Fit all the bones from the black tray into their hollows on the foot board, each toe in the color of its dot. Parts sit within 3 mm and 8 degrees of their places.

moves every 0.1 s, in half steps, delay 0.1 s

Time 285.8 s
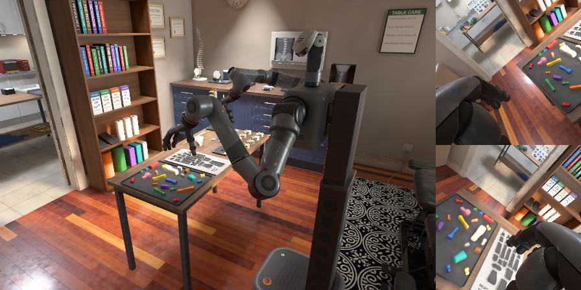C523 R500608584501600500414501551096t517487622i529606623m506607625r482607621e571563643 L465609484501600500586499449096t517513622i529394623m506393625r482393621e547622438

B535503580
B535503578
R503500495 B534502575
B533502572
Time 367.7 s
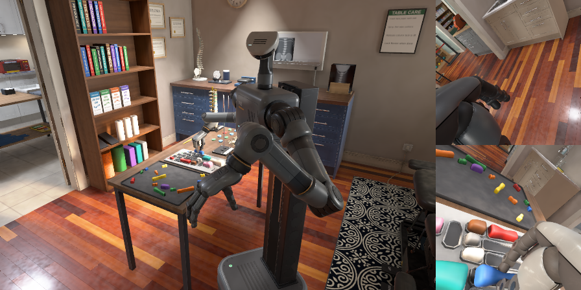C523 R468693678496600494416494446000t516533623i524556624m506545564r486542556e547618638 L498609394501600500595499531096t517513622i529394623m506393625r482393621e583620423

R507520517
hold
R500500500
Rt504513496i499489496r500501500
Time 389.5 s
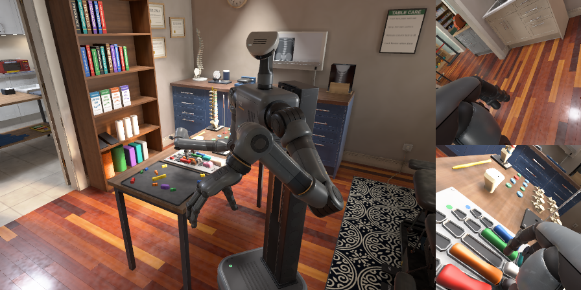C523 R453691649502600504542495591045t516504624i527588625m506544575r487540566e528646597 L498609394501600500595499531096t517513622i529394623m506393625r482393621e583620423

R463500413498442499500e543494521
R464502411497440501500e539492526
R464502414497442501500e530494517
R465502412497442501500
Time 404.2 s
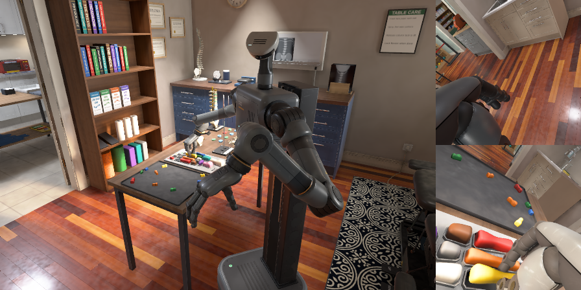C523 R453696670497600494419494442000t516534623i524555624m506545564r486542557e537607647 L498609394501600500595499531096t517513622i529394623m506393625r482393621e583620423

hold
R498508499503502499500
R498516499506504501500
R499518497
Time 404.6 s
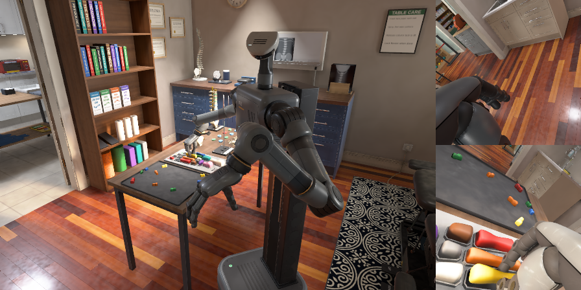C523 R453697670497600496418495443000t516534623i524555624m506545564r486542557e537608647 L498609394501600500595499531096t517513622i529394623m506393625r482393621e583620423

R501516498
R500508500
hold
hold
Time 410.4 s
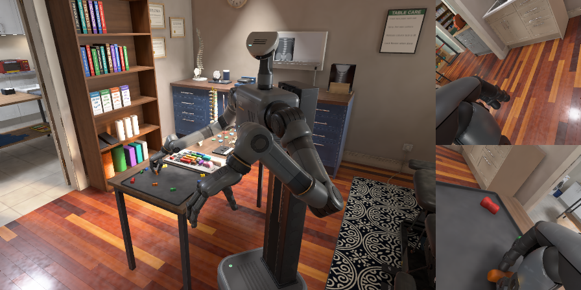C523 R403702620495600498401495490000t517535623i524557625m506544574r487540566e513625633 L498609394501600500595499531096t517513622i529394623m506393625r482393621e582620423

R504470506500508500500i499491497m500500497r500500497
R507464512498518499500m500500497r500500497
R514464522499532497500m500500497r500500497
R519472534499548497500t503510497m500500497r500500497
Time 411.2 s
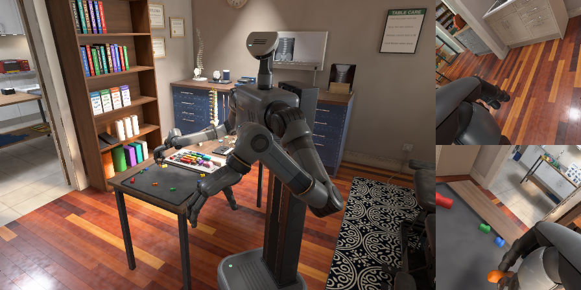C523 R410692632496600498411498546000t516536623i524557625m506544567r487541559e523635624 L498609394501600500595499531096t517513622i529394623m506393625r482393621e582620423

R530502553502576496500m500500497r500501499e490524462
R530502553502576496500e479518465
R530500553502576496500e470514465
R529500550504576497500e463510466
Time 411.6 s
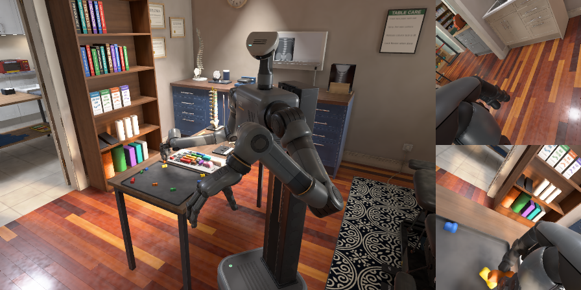C523 R416692643498600500449499586000t516536623i524557625m506544564r487542557e519639616 L498609394501600500595499531096t517513622i529394623m506393625r482393621e582620423

R529502550504576497500
R529502550503574499500
R528500552503576499500
R530500553504576497500
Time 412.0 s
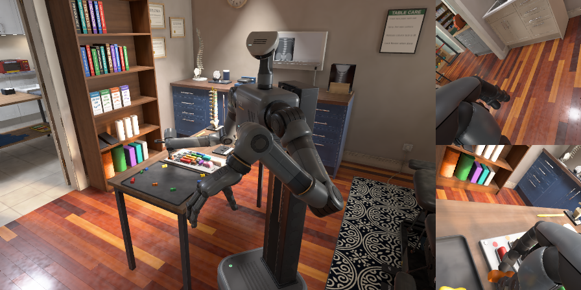C523 R423692655500600503503497600000t516536623i524557625m506544563r487542557e509640610 L498609394501600500595499531096t517513622i529394623m506393625r482393621e583620423

R530502553504576497500
R528502552504574500500
R526504546504570500500
R524510541503562499500
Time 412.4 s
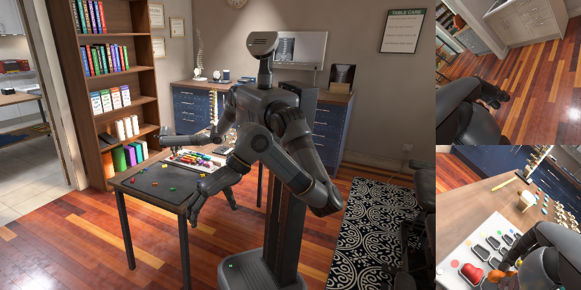C523 R429692666502600505556495582000t516536623i524557625m506544563r487542557e495635608 L498609394501600500595499531096t517513622i529394623m506393625r482393621e583620423

R517520528502544501500
R510524520502528501500
R506518510502514501500
R501506503
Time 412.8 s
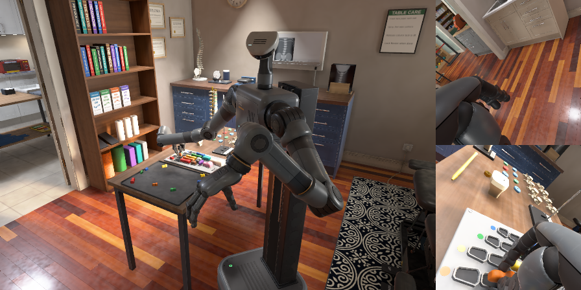C523 R433696672503600505578494562000t516536623i524557625m506544563r487542557e487629609 L498609394501600500595499531096t517513622i529394623m506393625r482393621e583620423

hold
hold
hold
hold
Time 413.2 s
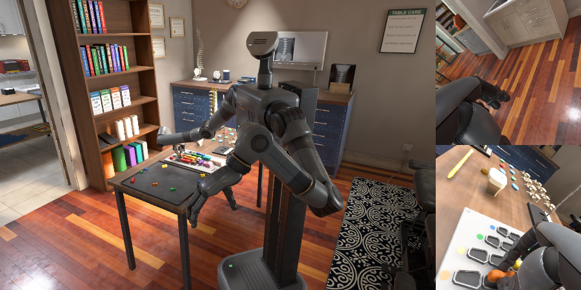C523 R433696672503600506579494562000t516536623i524557625m506544563r487542557e487629609 L498609394501600500595499531096t517513622i529394623m506393625r482393621e583620423

R501500498
hold
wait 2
R498508499500504500500
R496514498500506500500
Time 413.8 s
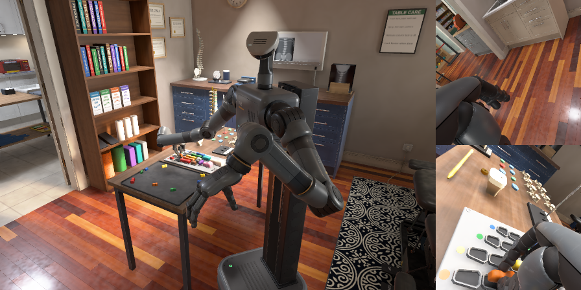C523 R433697672503600506579494561000t516536623i524557625m506544563r487542557e486629609 L498609394501600500595499531096t517513622i529394623m506393625r482393621e583620423

R496514498
R500512500
R500506500
R500502500500500500500
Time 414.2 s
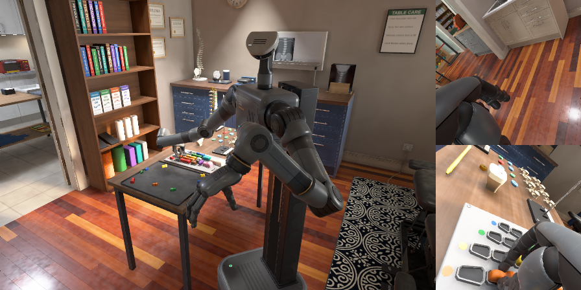C523 R433699672503600506580494559000t516536623i524557625m506544563r487542557e484628609 L498609394501600500595499531096t517513622i529394623m506393625r482393621e583620423

Rt504510497i499490496m500501500r500501499
hold
Rt503507498i499493497
Rt501503499i500498499m500499500r500499500
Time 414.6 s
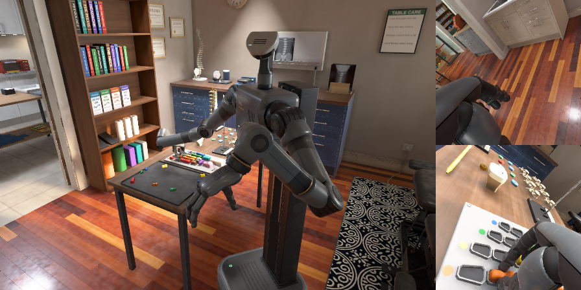C523 R432700672503600506580494559000t516536623i524557624m506545563r486543556e484627608 L498609394501600500595499531096t517513622i529394623m506393625r482393621e583620423

R503498499t499500500i500501500m500499500r500499501
Rt499499500i500501500
Rt500498500i500501500
Rt500497500i500502500
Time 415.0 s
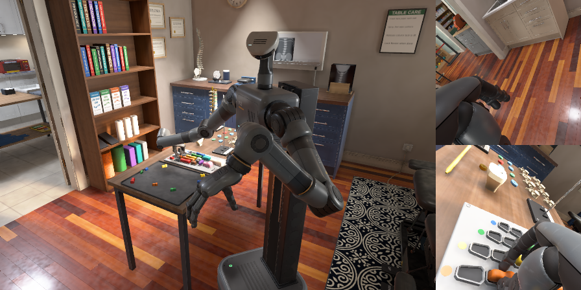C523 R433699671503600506580494559000t515535623i525559625m506544563r487542557e484628608 L498609394501600500595499531096t517513622i529394623m506393625r482393621e583620423

Rt501494500i501506500m500500502r500500501
R500492500t501494500m500500506r500499505
R500480500m500499507r500498506
R500466500m500499507r500498506
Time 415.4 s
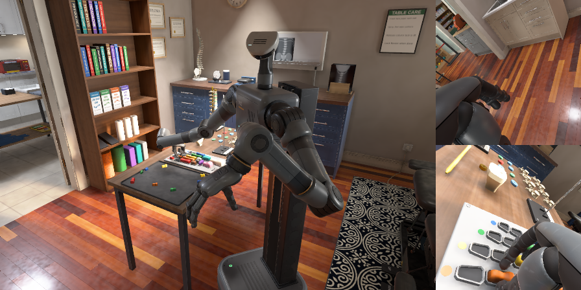C523 R433698671503600506580494559009t516529623i525564625m506544567r487541560e485628609 L498609394501600500595499531096t517513622i529394623m506393625r482393621e583620423

R502452501m500500506r500499505
R502432501
R500412500e518506513
R500402500e514500518
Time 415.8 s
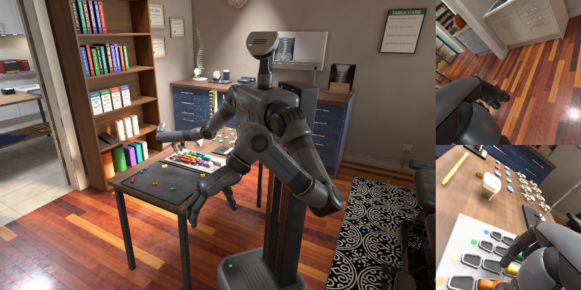C523 R433686672503600506580494559010t517528623i525565625m506544574r487540566e489631610 L498609394501600500595499531096t517513622i529394623m506393625r482393621e583620423

R498402499e500496509
R497400501e475496474
R498406499e456494449
R502444496e466494461
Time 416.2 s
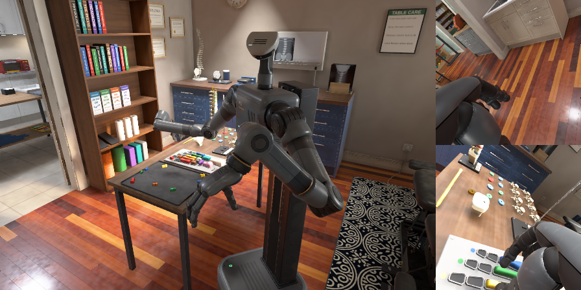C523 R433664672503600506580495559010t517528623i525565625m506544574r487540566e485630606 L498609394501600500595499531096t517513622i529394623m506393625r482393621e582620423

Re487496485
hold
hold
hold
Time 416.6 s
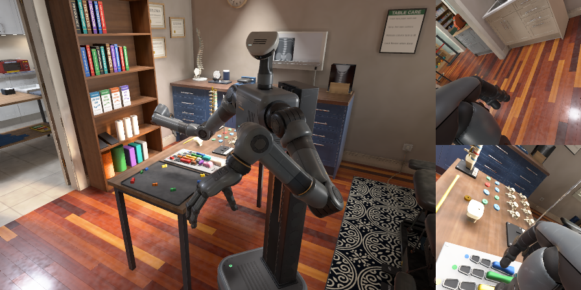C523 R433659671503600506580494559010t517528623i525565625m506544574r487540566e484629604 L498609394501600500595499531096t517513622i529394623m506393625r482393621e583620423

hold
R498502499 L501504498
R500512500e498512499 L500512500e500512500
R502526501e500528500 L499526502e499526497
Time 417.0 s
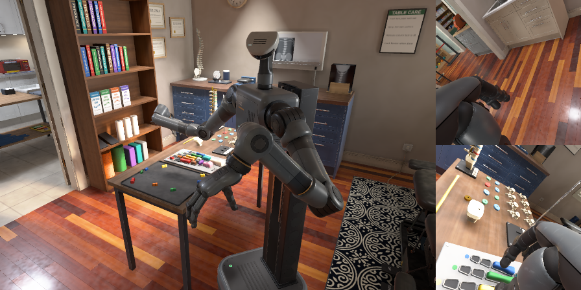C523 R433660671503600506580494559010t517528623i525565625m506544574r487540566e484630604 L498609394501600500595499531096t517513622i529394623m506393625r482393621e583621423

R500540500e500540500 L500538500e500538500
R500548500e500542500 L500548500e503544504
R500550500e501542498 L500552500e505546504
R500546500e500542500 L500546500e502542501
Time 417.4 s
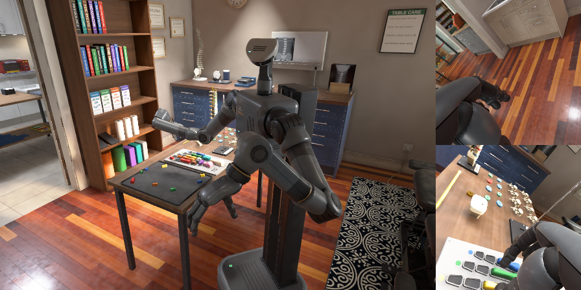C523 R433669671503600506580494559010t517528623i525565625m506544574r487540566e484639604 L498619394501600500595499531096t517513622i529394623m506393625r482393621e583630423

R500542500e500542500 L500542500e500542500
R500542500e500542500 L500540500e500542500
R500540500e500542500 L500540500e500542500
R500540500e500542500 L500540500e498542499
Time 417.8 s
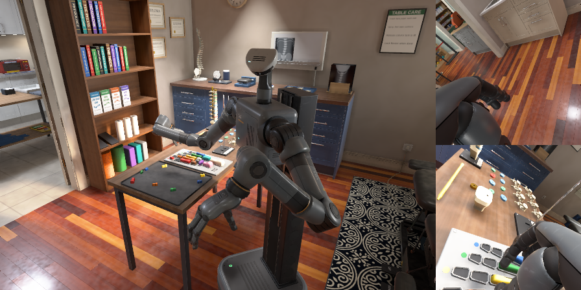C523 R433679671503600506580494559010t517528623i525565625m506544574r487540566e484648604 L498628394501600500595499531096t517513622i529394623m506393625r482393621e583640423

R500540500e500542500 L500540500e500542500
R500540500e500542500 L500540500e500542500
R500540500e500542500 L502540501e500542500
R500542500e500542500 L500542500e500542500
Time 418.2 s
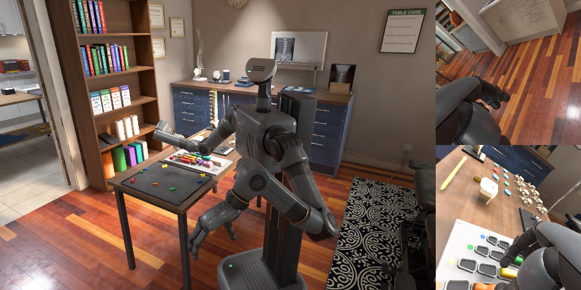C523 R433688671503600506580494559010t517528623i525565625m506544574r487540566e484657604 L498637394501600500595499531096t517513622i529394623m506393625r482393621e583649423

R500536500e500540500 L500536500e499538497
R500524500e499536502 L500524500e495532493
R500510500 L500510500
hold
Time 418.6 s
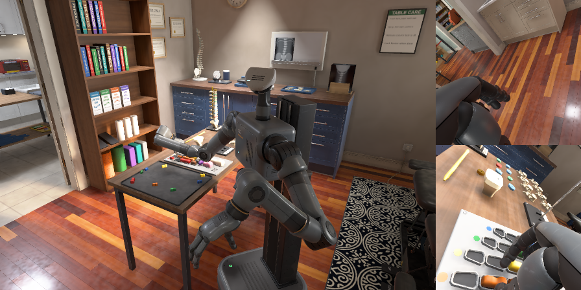C523 R433694671503600506580494559010t517528623i525565625m506544574r487540566e484664604 L498644394501600500595499531096t517513622i529394623m506393625r482393621e582655422

hold
hold
hold
R489494486500488500500t500497500i500503500e498506486
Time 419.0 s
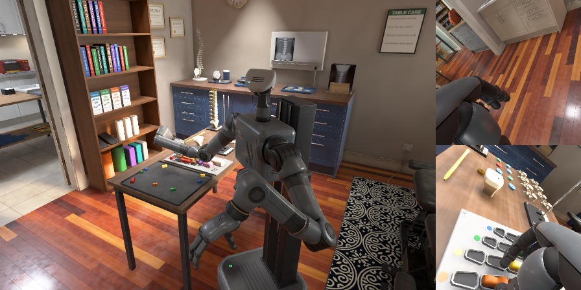C523 R433694671503600506580494559010t517528623i525565625m506544574r487540566e484664604 L498644394501600500595499531096t517513622i529394623m506393625r482393621e583655423

R477486469498474499500t500495500i500505500e498512468
R462488450498458499500e497516447
R449496435498444499500e499520433
R444500428498440499500e508520442
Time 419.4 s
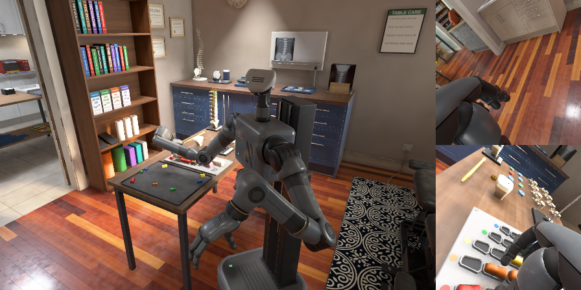C523 R426692663502600505564495577017t516524623i526569625m506544574r487540566e483667594 L498644394501600500595499531096t517513622i529394623m506393625r482393621e583655423

R444500428498438499500
R443500430497438501500
R443502430497438501500e523516485 L502500501
R441502429497438501500e522514491
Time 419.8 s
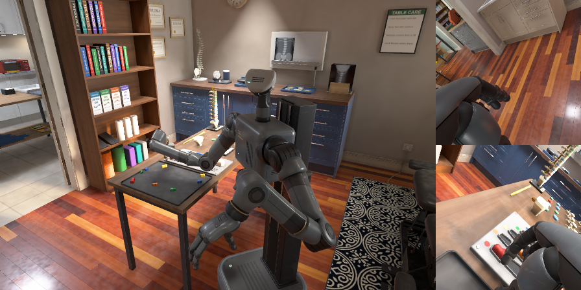C523 R414692648501600504522496597017t516523623i526570625m506544574r487540566e488671587 L498644394501600500595499531096t517513622i529394623m506393625r482393621e583655423

R442502427497438501500e518512491
R441500429497438501500e516510503
R443498430499438502500e514508516
R445500431499438502500e510504512
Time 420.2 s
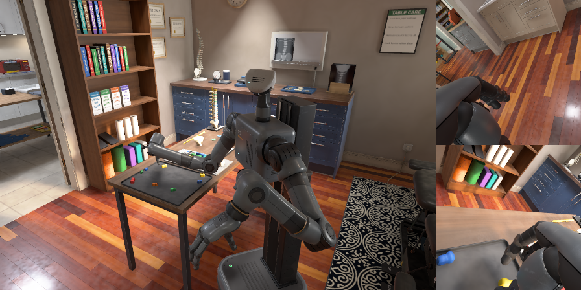C523 R401693632499600503476497597017t516523623i526570625m506544574r487540566e491673588 L498644394501600500595499531096t517513622i529394623m506393625r482393621e583655423

R443500430499438502500e503500504
R443500430499440502500
R443500430499438502500
R443500430498438504500
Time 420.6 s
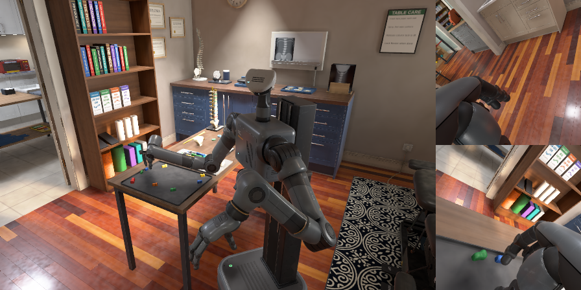C523 R389693616498600502435497576017t516523623i526570625m506544574r487540566e491673588 L498644394501600500595499531096t517513622i529394623m506393625r482393621e583655423

R442500432498438504500
R447502436499444502500
R452504443499450502500
R464514460499462502500
